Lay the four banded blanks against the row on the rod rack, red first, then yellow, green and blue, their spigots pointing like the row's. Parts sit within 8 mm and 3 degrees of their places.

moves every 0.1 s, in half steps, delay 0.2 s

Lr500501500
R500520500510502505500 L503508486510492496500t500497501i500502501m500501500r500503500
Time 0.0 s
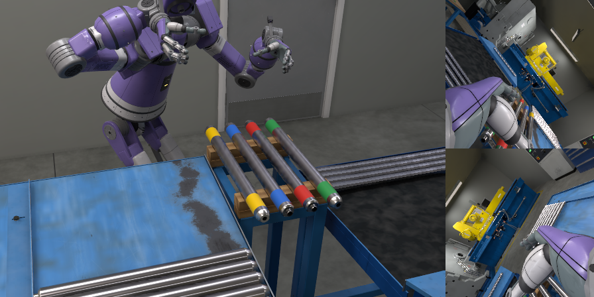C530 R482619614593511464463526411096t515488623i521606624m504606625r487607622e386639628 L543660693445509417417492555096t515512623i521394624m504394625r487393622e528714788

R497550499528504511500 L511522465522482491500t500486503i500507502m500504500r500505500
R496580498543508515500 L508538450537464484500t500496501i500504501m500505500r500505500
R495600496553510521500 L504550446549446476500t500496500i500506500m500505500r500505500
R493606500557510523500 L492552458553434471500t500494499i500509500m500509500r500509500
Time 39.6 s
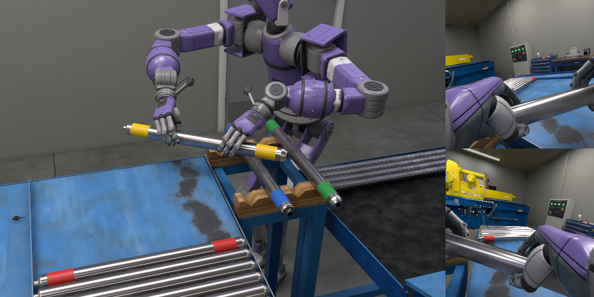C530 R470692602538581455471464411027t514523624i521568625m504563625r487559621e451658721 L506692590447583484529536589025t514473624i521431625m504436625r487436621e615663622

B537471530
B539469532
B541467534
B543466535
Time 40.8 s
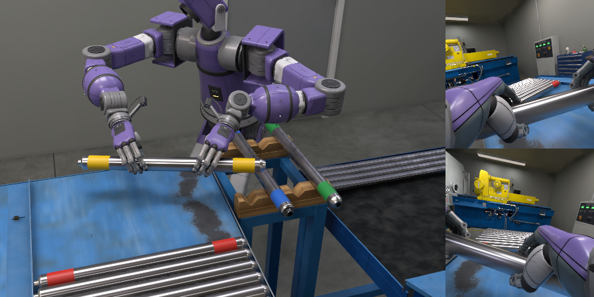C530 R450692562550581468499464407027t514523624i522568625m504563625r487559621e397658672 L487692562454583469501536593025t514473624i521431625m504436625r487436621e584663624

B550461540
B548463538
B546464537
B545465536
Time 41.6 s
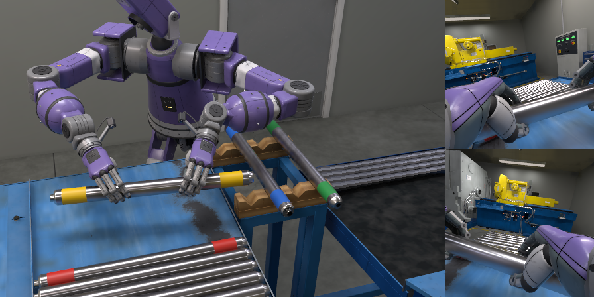C530 R442692530555581480519464409027t514523624i522568625m504563625r487559621e367658625 L479692537462583460481536591025t515473624i521431625m504436625r487436621e560663620

B532475526
B528477523
B524480520
B521483517
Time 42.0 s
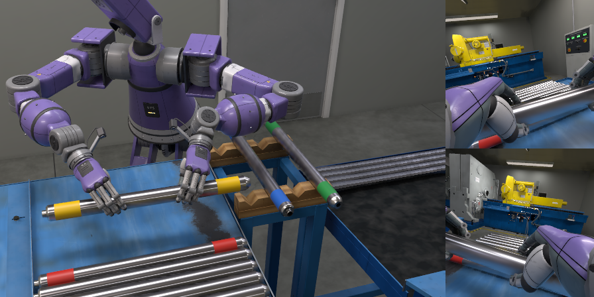C530 R442692517557581485527464410027t514523624i522568625m504563625r487559621e359658606 L478692528465583457473535590025t515473624i521431625m504436625r487436621e551663617

B518486515
B514489512
B509492508
B505495504
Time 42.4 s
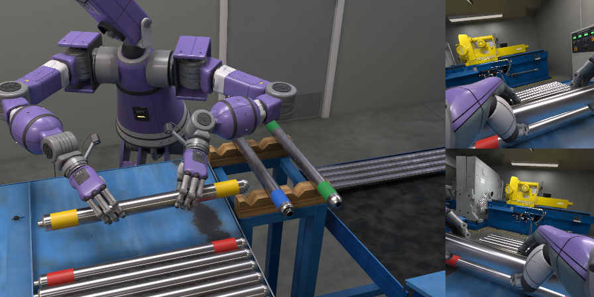C530 R442692510557581487531464412027t514523624i522568625m504563625r487559621e355658593 L478692523467583455469535588025t515473624i521431625m504436625r487436621e546663614

hold
hold
hold
hold
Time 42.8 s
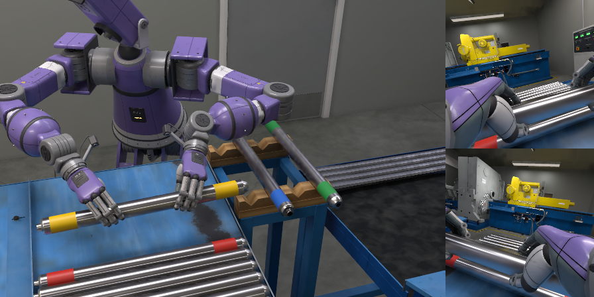C530 R442692509558581488532464412027t514523624i522568625m504563625r487559621e353658590 L477692522468583455468536588025t515473624i521431625m504436625r487436621e544663614

hold
R492492505503500501500 L497494507503500501500
R489502505506500501500 L494504506506500501500
R482520502509500504500 L489522502509502504500
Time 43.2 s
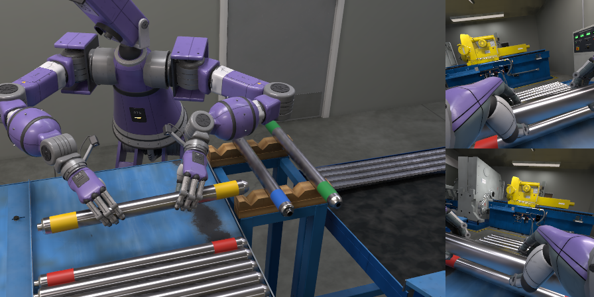C530 R442692509558581488532465412027t514523624i522568625m504563625r487559621e354658590 L477692522468583455468535588025t515473624i521431625m504436625r487436621e544663614

R479530497513500506500 L485534498513502506500
R476544496516500506500 L482548497514502508500
R476548496514500508500 L482552497514502508500
R483544499510500505500 L488548500510502505500
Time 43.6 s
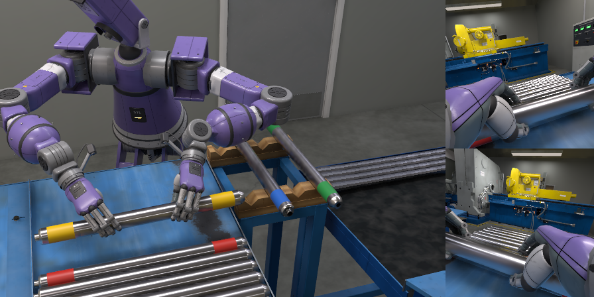C530 R439701508555583495532473409027t514523624i522568625m504563625r487559621e355662589 L474701521465586462468527591025t514473624i521431625m504435625r487436621e542665611

R488536500507500503500e513522499 L495540503507500503500e489514490
R493528504e512518500 L499532506e496512493
R494520506e507514500 L500522507e498510497
R496510505e504510500 L501512509e499506498
